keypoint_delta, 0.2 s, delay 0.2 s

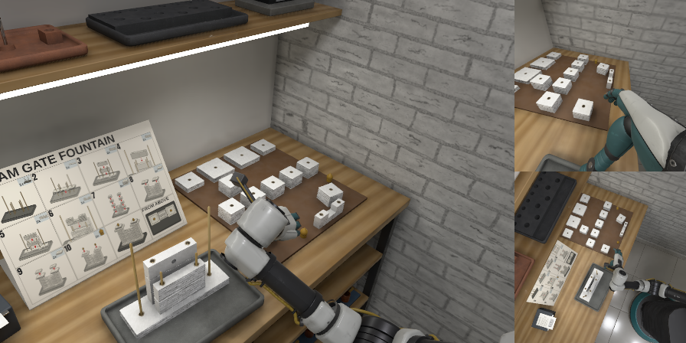R 52 658 716, -32 87 37, 77 2 63, 96, tips 15 -25 115, 21 119 116, 4 119 117, -12 119 114, -28 115 95. Base. Camera 1575, 3 56 83, 100 -6 0

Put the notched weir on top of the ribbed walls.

R573514579506505490501503495t500500501i500500501m500500500r500501500l499501499 B500500500
